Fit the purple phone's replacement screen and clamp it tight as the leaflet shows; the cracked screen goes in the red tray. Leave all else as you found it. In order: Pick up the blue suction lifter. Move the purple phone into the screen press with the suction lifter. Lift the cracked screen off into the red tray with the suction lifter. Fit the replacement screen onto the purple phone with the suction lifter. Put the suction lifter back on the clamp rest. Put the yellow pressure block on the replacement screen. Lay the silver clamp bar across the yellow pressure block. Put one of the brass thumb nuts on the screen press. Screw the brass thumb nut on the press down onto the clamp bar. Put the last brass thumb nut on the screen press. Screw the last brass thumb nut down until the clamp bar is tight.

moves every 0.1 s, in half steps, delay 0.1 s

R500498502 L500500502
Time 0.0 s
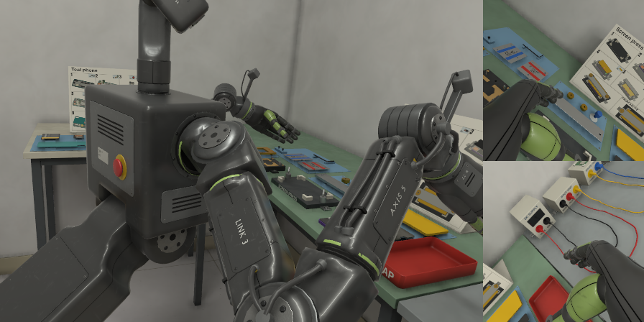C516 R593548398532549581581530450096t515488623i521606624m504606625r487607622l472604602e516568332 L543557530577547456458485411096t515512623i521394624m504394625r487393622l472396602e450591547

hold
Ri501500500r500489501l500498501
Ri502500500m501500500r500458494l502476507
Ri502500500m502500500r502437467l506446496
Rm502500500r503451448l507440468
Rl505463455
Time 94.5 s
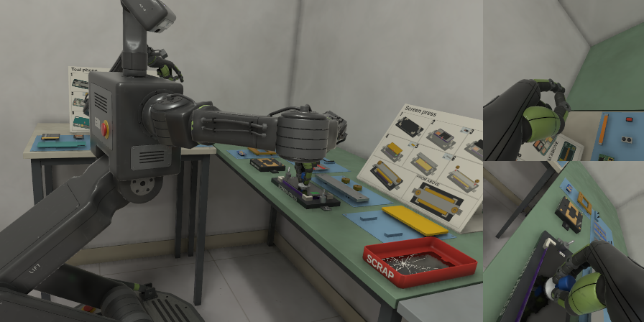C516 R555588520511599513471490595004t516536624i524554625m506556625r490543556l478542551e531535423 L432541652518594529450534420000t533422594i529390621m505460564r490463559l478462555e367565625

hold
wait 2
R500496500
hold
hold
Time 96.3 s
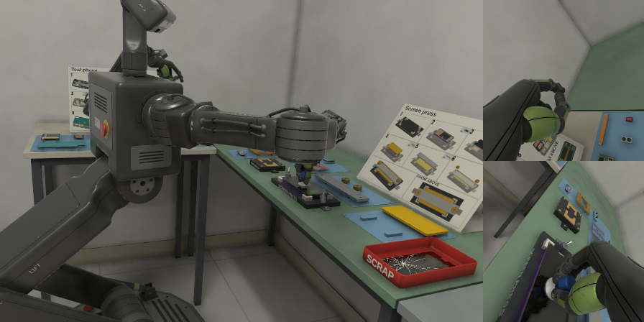C516 R555587520511598514472490595004t516536624i524554625m506556625r490543556l478542551e530535423 L432541652518594529451534420000t533422594i529390621m505460564r490463559l478462555e367566625

hold
hold
hold
R500498498500502500500
hold
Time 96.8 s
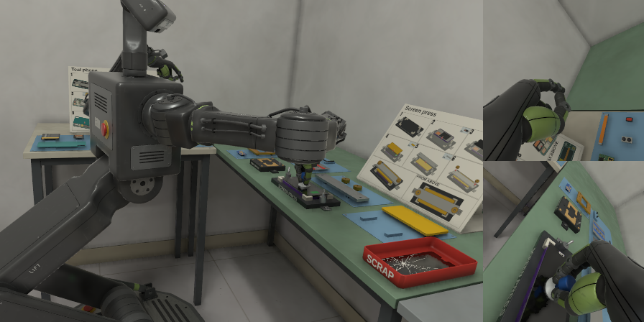C516 R555587520512598514472490596004t516536624i524554625m506556625r490543556l478542551e530535423 L432541652518594529451534420000t533422594i529390621m505460564r490463559l478462555e367566625

R500500500500502500500
R500502500
Rt500517494m499491496
hold
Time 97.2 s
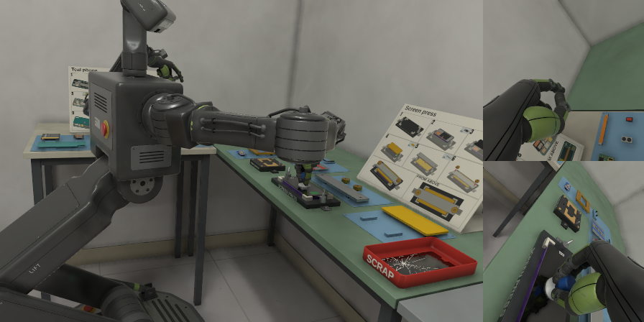C516 R555588520512598514473490596004t516536624i524554625m506556625r490543556l478542551e530535422 L432541652518594529451534420000t533422594i529390621m505460564r490463559l478462555e367566625

hold
R500498500
R500498500500498500500
hold
R500500500
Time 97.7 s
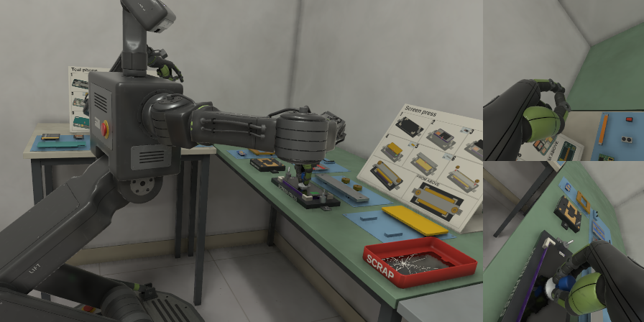C516 R554588520512598514472490596004t516536624i523554625m506556625r490543556l478542551e530536422 L432541652518594529451534420000t533422594i529390621m505460564r490463559l478462555e367566625

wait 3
R500506500
R500510500
R500516500
R500522500
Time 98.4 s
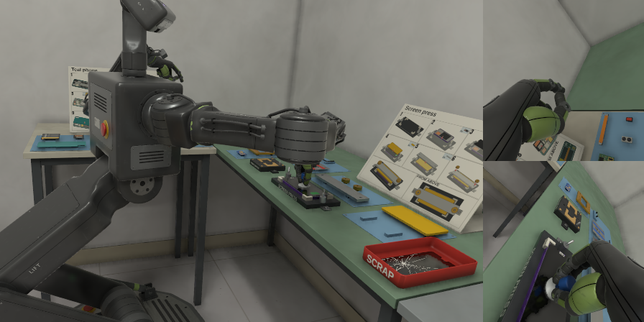C516 R554588520512598515472489596004t516536624i523554625m506556625r490543556l478542551e530536422 L432541652518594529451534420000t533422594i529390621m505460564r490463559l478462555e367566626

R500528498
R502530498
R502534498
R502538498
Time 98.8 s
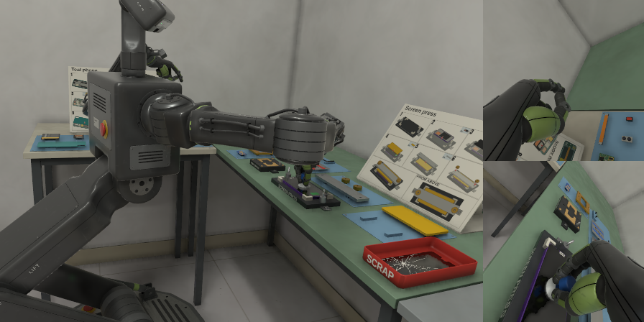C516 R554588520513598515473489596004t516535624i523554625m506556625r490543556l478542551e530536422 L431541652519594529451534420000t533422594i529390621m505460564r490463559l478462555e367566625

hold
R502540498
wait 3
R502536498
R502526498
